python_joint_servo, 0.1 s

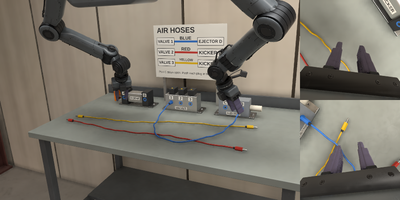R joints 13 50 -62 99 -19 -65 -56, 372 -318 965, 34 -30 -89, -66 -75 0, 36. L joints 20 46 -72 99 -28 -71 -39, 355 276 964, 32 31 -90, 69 -72 0, 36. Torso joints 736. Base. Camera -869 -630 1420, 82 49 -30, 50 -87 -6
right.servo_j([0.228, 0.866, -1.086, 1.722, -0.332, -1.141, -0.975])
right.gripper.move(0.036)
left.servo_j([0.355, 0.805, -1.253, 1.733, -0.497, -1.231, -0.674])
left.gripper.move(0.036)
torso.move(0.736)
base.move(0.000, 0.000, 0.000)

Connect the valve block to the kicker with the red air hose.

right.servo_j([0.139, 0.858, -1.016, 1.761, -0.341, -1.228, -0.860])
left.servo_j([0.244, 0.870, -1.148, 1.771, -0.520, -1.246, -0.568])
